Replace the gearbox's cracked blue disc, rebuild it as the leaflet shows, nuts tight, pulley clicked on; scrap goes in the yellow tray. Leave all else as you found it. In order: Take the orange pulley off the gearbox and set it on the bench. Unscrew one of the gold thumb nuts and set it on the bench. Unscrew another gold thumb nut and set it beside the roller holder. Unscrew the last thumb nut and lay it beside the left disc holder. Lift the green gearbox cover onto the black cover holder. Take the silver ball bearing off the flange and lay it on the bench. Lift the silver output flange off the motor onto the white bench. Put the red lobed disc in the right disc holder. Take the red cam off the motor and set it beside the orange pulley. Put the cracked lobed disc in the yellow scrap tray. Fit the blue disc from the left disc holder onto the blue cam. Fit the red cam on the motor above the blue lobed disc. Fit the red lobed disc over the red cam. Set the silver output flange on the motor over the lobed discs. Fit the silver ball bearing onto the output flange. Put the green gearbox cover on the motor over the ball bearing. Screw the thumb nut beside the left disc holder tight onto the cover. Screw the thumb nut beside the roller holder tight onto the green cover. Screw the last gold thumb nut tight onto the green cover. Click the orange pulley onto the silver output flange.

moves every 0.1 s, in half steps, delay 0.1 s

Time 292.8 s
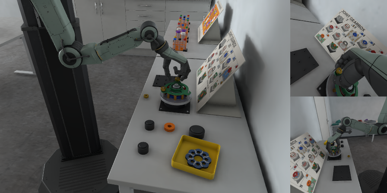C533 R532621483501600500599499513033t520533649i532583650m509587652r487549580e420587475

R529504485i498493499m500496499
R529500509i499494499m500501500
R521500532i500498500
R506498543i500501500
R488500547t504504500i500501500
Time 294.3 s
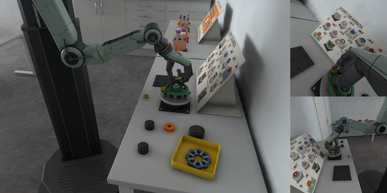C533 R536622478500600500599500513027t520533648i531580650m508577649r487549580e424586474

R506500543m500502501
R488500547
R477500535t507508500
R468500512t505508500
R470500486t501502500
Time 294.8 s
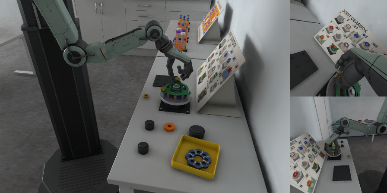C533 R536622487500600500599500513029t519531649i530579650m508580650r487549580e424586476

R478500465t499499500
R493502455
R508504452m499490497
R513504474m499489497
R512502511i498493499m500496499
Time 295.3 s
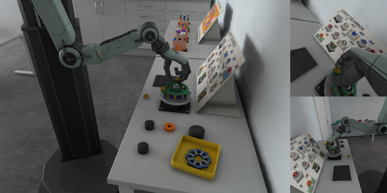C533 R533622481501600500599499513032t520533649i532585651m508582650r487549580e421587474

R508500525i499493499m500501500
R504498516i499495499
Ri500499500
R500500500i500501500
hold
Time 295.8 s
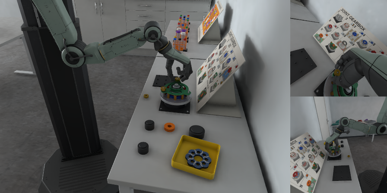C533 R535622483500600500599500513027t519532649i530577650m508580649r487549580e423587475

R505500489i500502500
R515502473
R520502485
R518500517
R504498540
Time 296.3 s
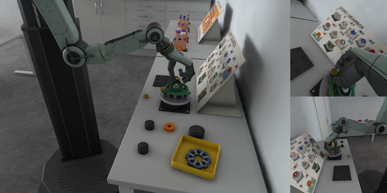C533 R538622480500600500599500513029t519532649i530580650m508580649r487549580e425586474

R488500547
R477500535t507508499
R468500512t505508499
R469500486t501502500
R478500465
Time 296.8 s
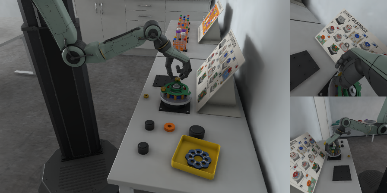C533 R534622488500600499599500513028t520533648i530580650m508580649r487549580e422587476

R493502455t498498500m500495499
R507504454t499499500m499489498
R519504466i499496499m500489497
R529504483i499492499m500496499
R531500510i499493499m500501500
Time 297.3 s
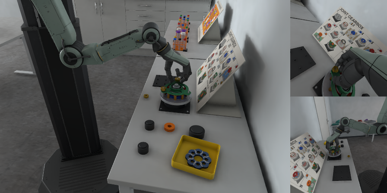C533 R534622479500600500599500513030t520533649i531584651m508578650r487549580e422587474

R523500533i500498500
R506498543i500501500m500502501
R486500546
R475500535t508508499
R467500514t505508499
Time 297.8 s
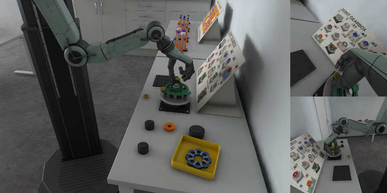C533 R537622486500600500599500513033t517527649i531579650m508579650r487549580e425586475

R470500488t501502500
R478500465t499499500
R493502453
R508504452t499499500m499490497
R520504464m499489496
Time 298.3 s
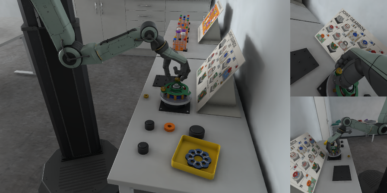C533 R532622483501600500599499513033t520533648i532582650m509587652r487549580e420587475

R529504483i498493499m500496498
R529500509i499494499m500501500
R521500532i500499500m500502501
R506500543m500502501
R488500547
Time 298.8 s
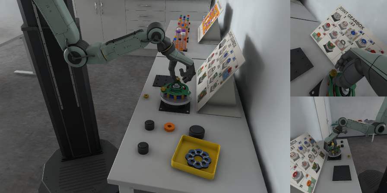C533 R539622481500600500599500513030t516529649i530578650m508579649r487549580e426586474

R477500535t507508499i500501500
R468500512t505507499
R469500486t501502500
R478500465t499499500
R493502455
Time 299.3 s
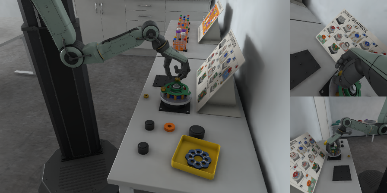C533 R533622487501600500599500513029t521534648i531580650m509584651r487549580e420587475

R508504452t499499500m499489497
R521504464m499489497
R529504483i498493499m500496499
R529500509i499494499m500501500
R521500532i500498500m500502501
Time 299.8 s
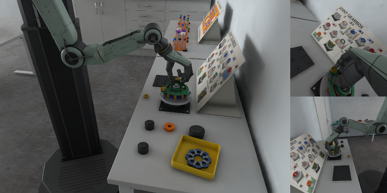C533 R536622478500600500599500513028t520532648i531580650m508577649r487549580e424586473

R506500543i500501500
R488500547i500501500
R475500535t508508500
R467500514t505508500
R470500488t501502500
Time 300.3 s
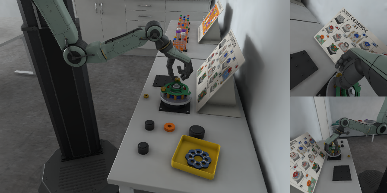C533 R536622487500600500599500513029t519531649i530579650m508579650r487549580e423586476

R478500465t499499500
R493502453
R508504452m499489497
R520504464m499489497
R529502483i498493499
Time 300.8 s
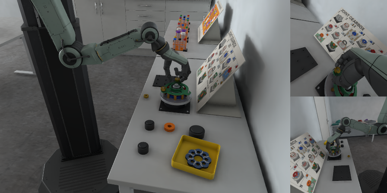C533 R533622481501600500599499514032t520533649i532586651m508581650r487549580e421587474

R529500507i499494499m500501500
R523500533i500499500
R506500543
R488500547
R475500535t508508499
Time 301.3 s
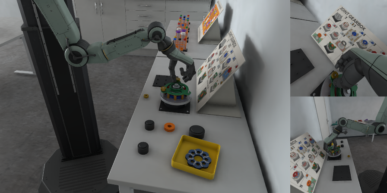C533 R539622483499600499599501513034t513526649i530579650m508579649r487549580e426586475

R467500514t505508499
R470500488t501502500
R478500464t499499500
R493502453
R508504452t499499500m499490498
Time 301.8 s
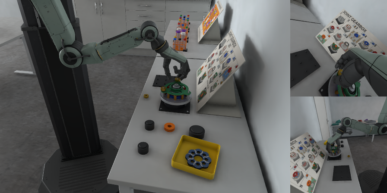C533 R532622485501600500599499513031t520534649i530579650m509588652r487549580e419587475

R520502462m499488497
R530500481m500495499
R531500510i499494499m501500500
R523500533i500498500m500502501
R506500543i500500499
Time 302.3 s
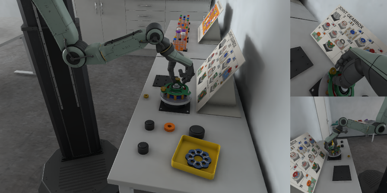C533 R538622479500600500599500513027t519533649i531579650m508577649r487549580e425586474

R486500546i500501500m500501500
R481500526t510507500m500501500
R485500488t507508500
R490500473t501502500
R496500483t499500500
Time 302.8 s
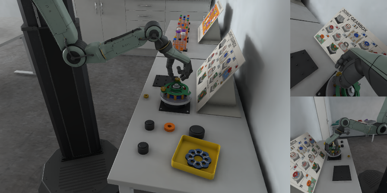C533 R536622485500600499599500513027t521533649i531580650m508579650r487549580e423587475

Rt498498500
Rt499499500
Rt499500500
Rt500504500i500496500m500496500
R499500498500502500500t500505500i500495500m500495500
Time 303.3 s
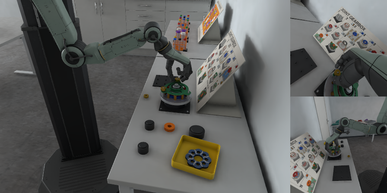C533 R535622483500600500599500513028t520533649i531579650m508580650r487549580e423587475

Rt500505500i500495500m500495500
Rt500505500i500495500m500495500
R500500502500502500500t500506498i499497499m500497498
Rt501518494i499492497m500492496r500500497
R498500500500518500500t503529489i498487495m499487494r500500496
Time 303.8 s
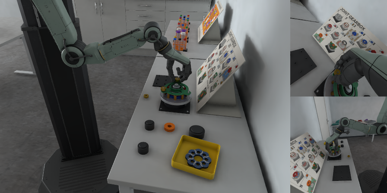C533 R535622483500600500599500511019t520537649i531575650m508575650r487549580e423587475

R500500500500540500500t504530488i498486495m499485494
R500498500500556500500i497485495r500500497
R502498500500562500500r500500497
R502498500498564500500m499484493r500500497
R500498500498566500500t510529489r500501497
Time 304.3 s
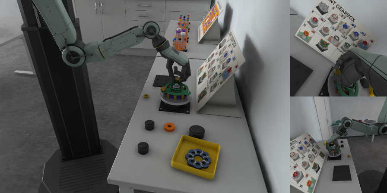C533 R535622483500600500596500473015t515540648i531573649m508575650r487549574e422587477

R500498498500566500500r500501497
R499498498500564502500
R499498498500564502500t512530489r500501497
R500498498500564500500
R499500498500566502500
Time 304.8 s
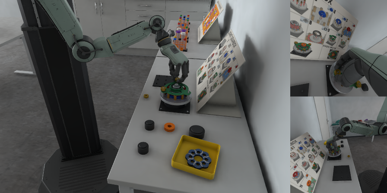C533 R536622483500600500563500422015t515540648i531572649m507574650r487550570e431584483

R500498500500564502500t513530489r500501498
R502498500500548502500i497485494m500488494
Rt515530488
R500498500
R500498500500502500500t517530488
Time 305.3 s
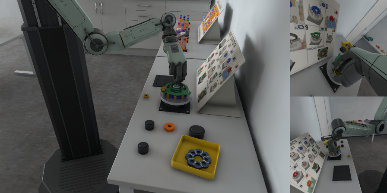C533 R536622483500600500522500402014t512540647i532573649m507573649r487551567e443578488

hold
R500498500t517528489m500488495
Rt509514497i498493498m500494498
Rt500499500i500499500m500499500
Ri500501500m500500499
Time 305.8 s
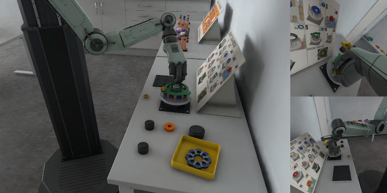C533 R535622483500600499522499402014t513540648i532573650m507573649r487551567e443578488

Rm500501500
Rt501500500i500501500
Rt501499500i500501500m500501500
R500492500t502494500i500505500m500505500r500499501
R500480500500498500500t505489501i499510500m500511500r500498506
R496466499500490500500t506491501m501510500r500499507
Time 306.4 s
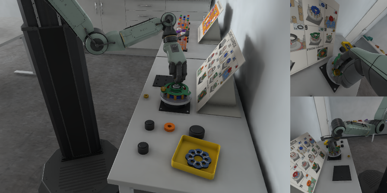C533 R536622483500600500521500402021t513536648i532577650m507576649r487551567e443578488

R488456499500476500500t505496501i499504500m501504500r500500508
R473460499500460500500r500499506
R455474499500448500500r500498505
R441488497500440500500r500499503
R435500496500434502500
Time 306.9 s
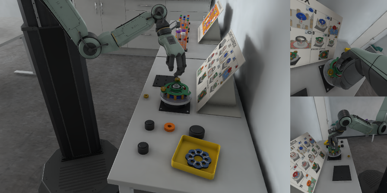C533 R530612483500600500548499412036t519529649i531584650m508584649r487549578e433583485

R433510497500434502500r500500501
R431520497502434500500
R431530497502434500500
R431538497502436500500
R436550498502438500500
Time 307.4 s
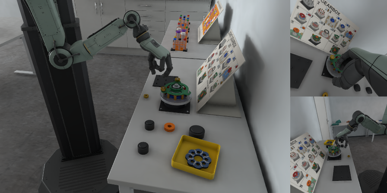C533 R512615482500600499591500458036t519529649i531584650m508584649r487548580e404590476

R445564498500440498500
R459570498500450498500
R473566499502464500500
R486554498502478500500
R494536499500488500500
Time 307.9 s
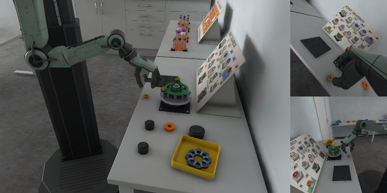C533 R498631482500600500600500508036t519529649i531584650m508584649r487548580e384589475

R498518500500494500500
R500506500
R500502500
hold
hold
hold
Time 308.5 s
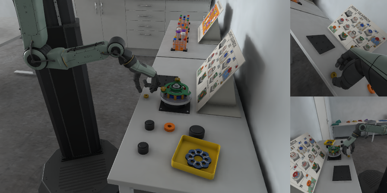C533 R498637482500600500599500514036t519529649i531584650m508584649r487548580e383589475

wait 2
R499512498
R499522498
R499526498
R500526498
R500522500
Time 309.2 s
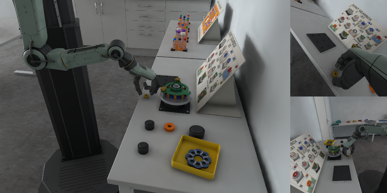C533 R498641482500600500599500514036t519529649i531584650m508584649r487548580e382589475

R500514500
R500508500
R500502500
hold
hold
Rt501502500i500499500m500499500
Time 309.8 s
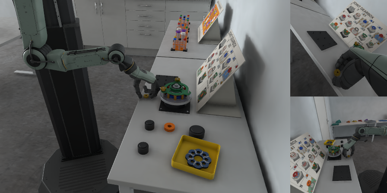C533 R498644482500600500599500514036t519529649i531584650m508584649r487548580e382589475

Rt501506500i500495500m500496500
hold
Rt500505500i500495500m500496500
Rt500504500i499495500m500496500
Rt500504500i500495500m500496500
Rt500504500i500495500m500496500
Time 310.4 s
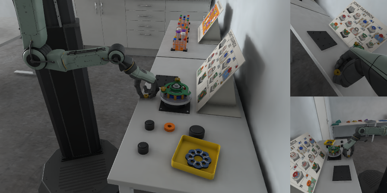C533 R498644482500600500599500514022t520536649i531577650m508578649r487548580e382589475

Rt499500500i500499500m500496500
Rt500501500m500500501
Rt500507498i499497499m500499499r500500499
Rt501513496i499494498m500497498r500500496
Rm500496498
Rt501510497m500495498r500500496
